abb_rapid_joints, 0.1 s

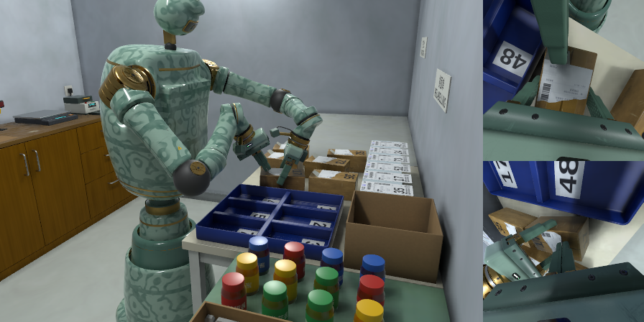R joints 55 17 -72 127 68 -116 18, 390 37 94, 41 35 -84, -83 -23 -50, 0. L joints 78 23 -83 87 131 -113 -64, 431 69 53, -39 -11 -91, -26 96 0, 81. Torso joints 290. Base. Camera 745 -1069 475, -35 89 -30, 93 36 -2
T_ROB_R: MoveAbsJ [55.4,16.6,-72.2,126.7,67.7,-116.0,18.2], vmax, fine, tool0;
T_ROB_R: g_MoveTo 0.0;
T_ROB_L: MoveAbsJ [78.3,22.7,-82.9,86.9,131.2,-113.0,-64.3], vmax, fine, tool0;
T_ROB_L: g_MoveTo 81.3;
Set_torso [290.2];
Set_base [0.0,0.0,0.0];

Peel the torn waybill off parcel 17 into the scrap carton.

T_ROB_R: MoveAbsJ [59.4,11.7,-75.8,124.4,74.4,-128.4,26.2], vmax, fine, tool0;
T_ROB_L: MoveAbsJ [77.9,22.8,-82.9,86.6,130.7,-112.8,-64.4], vmax, fine, tool0;
T_ROB_L: g_MoveTo 75.6;
